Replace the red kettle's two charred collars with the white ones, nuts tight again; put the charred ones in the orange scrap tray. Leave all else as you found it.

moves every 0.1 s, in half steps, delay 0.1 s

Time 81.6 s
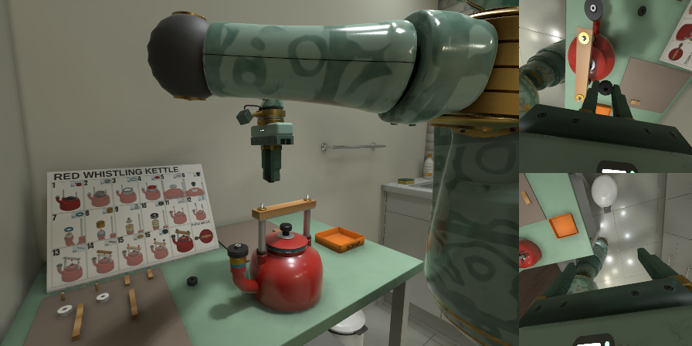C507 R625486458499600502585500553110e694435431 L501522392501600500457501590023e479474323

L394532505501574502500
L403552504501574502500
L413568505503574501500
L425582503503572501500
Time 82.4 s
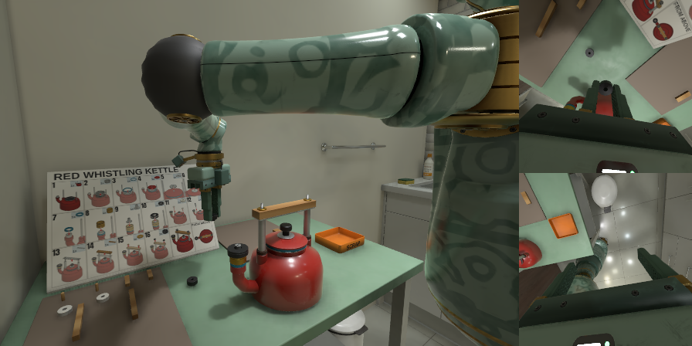C507 R625486458499600502585500553110e694435431 L467551394501600500557500582023e479483323

L436592504503568501500
L440594503503566503500
L446596503503560503500
L465590503501538502500
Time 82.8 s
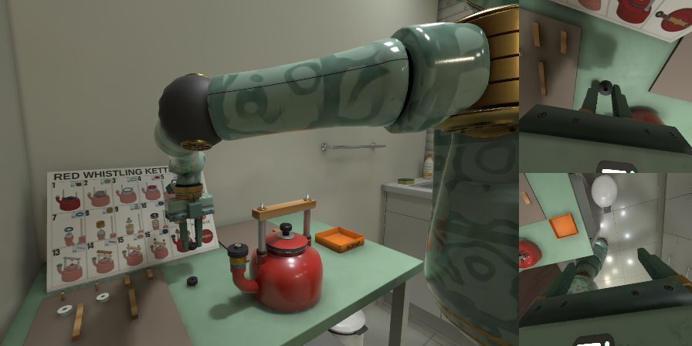C507 R625486458499600502585500553110e694435431 L454571394501600500588499548023e481492331

L486578502501516502500
L498556501
L503534501501502502500
hold
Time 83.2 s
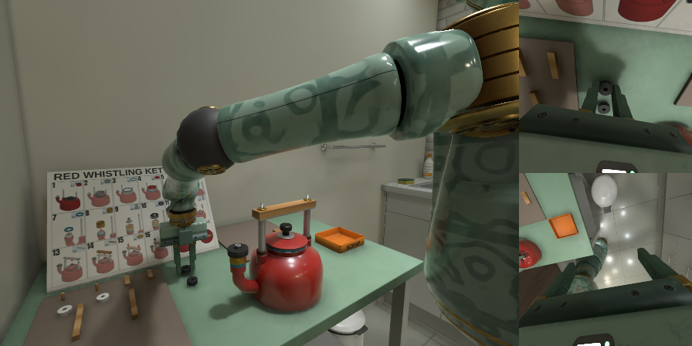C507 R625486458499600502585500553110e694435431 L452583394500600500591500541023e483499336

L502504499
hold
hold
L502502499500500500512
hold
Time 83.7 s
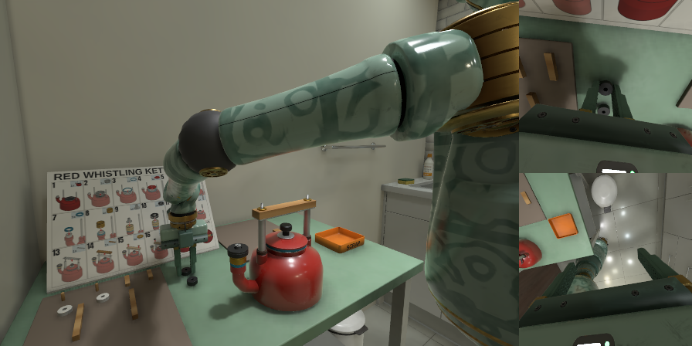C507 R625486458499600502585500553110e694435431 L452584394500600500591500541026e483499336

hold
L500498500
hold
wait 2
L500480500
